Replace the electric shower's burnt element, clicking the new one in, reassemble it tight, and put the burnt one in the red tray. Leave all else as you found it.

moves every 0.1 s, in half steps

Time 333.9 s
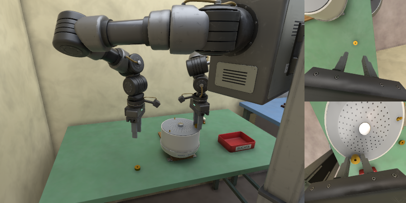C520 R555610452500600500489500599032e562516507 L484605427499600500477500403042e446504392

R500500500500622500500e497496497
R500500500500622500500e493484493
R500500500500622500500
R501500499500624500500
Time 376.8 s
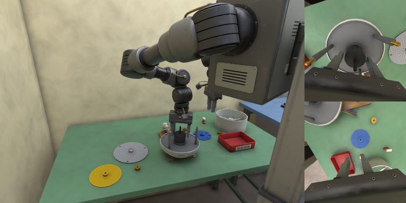C520 R584606495500600500476500597032e609512543 L535626457500600500405500531068e482533442

L500500500500622500500
L500498500500622500500
L501498499500622500500e509478514
L500498500500624500500
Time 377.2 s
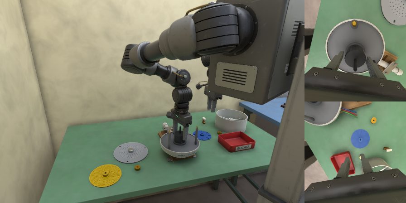C520 R584606495500600500476500597032e609512543 L535625457500600500459500591068e483528445

L500500500500622500500e510474515
L500500500500622500500
L500500500500622500500
L500500500500622500500e509476514
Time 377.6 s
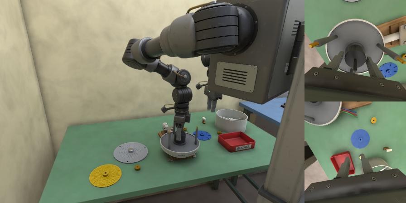C520 R584606495500600500476500597032e609512543 L535626457500600500540500592068e485523448

L500500500501622499500
L501500499500622500500e506486508
L500500500500624500500e503496503
L500500500500622500500
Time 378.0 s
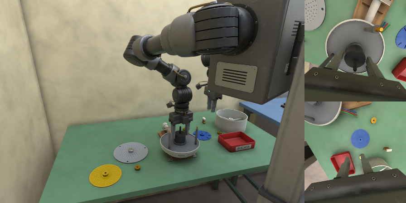C520 R584606495500600500476500597032e609512543 L536626457500600500595500531068e486520449

L500500500500622500500e499502499
L501498499500622500500
L500500497500622500500e503496503
L500500500500622500500e499504499
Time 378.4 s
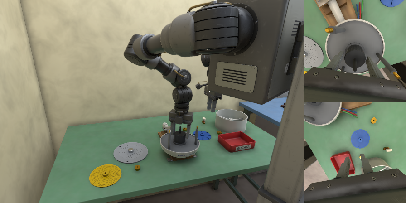C520 R584606495500600500476500597032e609512543 L536626457500600500587500450068e487519450

L500500500500606500460
L500500500500530500460
L500498500500448500460
L500500500500396500460
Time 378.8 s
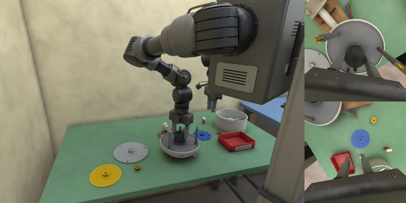C520 R584606495500600500476500597032e609512543 L535625457500600500584500445057e486521449

L500500500500382500490
L500500500500382500490e489520486
L501500499500380500490
L501500499500382500500
